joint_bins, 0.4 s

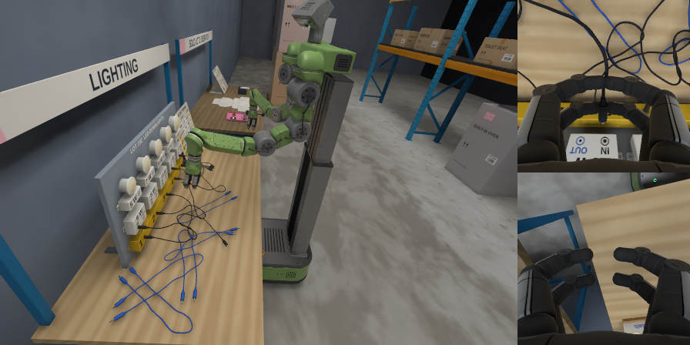R joints 57 -33 70 66 133 130 -3, 271 -484 919, 0 0 -100, 18 98 0, 22, tips 18 -19 131, 18 19 131, -18 19 131, -18 -20 131. L joints 15 -3 56 50 42 -118 -66, 549 313 930, 12 -1 -99, 3 100 -1, 0, tips 18 7 130, 18 -5 130, -18 -11 129, -18 11 129. Torso joints 801. Base. Camera 312 1257 1636, -7 -84 -54, -99 1 10

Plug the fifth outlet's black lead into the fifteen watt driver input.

129 127 129 129 128 128 127 45 128 128 128 128 128 128 128 128 128 128 128 128 122 194 82 85 108 163 119 1 128 128 128 128 128 128 128 128 128 128 128 128 128 128 128 128
